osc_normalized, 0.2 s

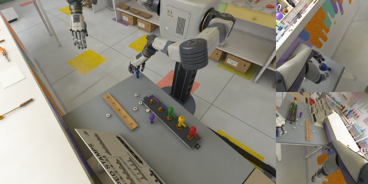R 540 -319 1112, 0 0 -100, 65 76 0, 96, tips 15 -12 123, 21 106 124, 4 106 125, -13 107 122, -28 104 102. L 378 -74 921, 0 0 -100, -80 59 0, 43, tips 15 -18 124, 24 -76 126, 6 -75 125, -10 -40 66, -22 -39 59. Base. Camera 885 500 1638, -42 -48 -77, -71 70 -5

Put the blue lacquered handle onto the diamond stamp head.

[0.000, 0.000, 0.000, 0.000, 0.000, 0.000, -1.00, 0.000, 0.000, 0.000, 0.000, 0.000, 0.000, 0.000, 0.000, 0.000, 0.000, 0.000, 0.000, 0.000, 0.000, 0.000, 0.000, 0.000, 0.000, 0.000, 0.000, 0.000, 0.33, -0.003, -0.033, 0.000, -0.006, 0.037, 0.000, 0.006, 0.031, 0.000, 0.000, 0.000, 0.000, 0.000, 0.000, 0.000, 0.000, 0.000, 0.000]
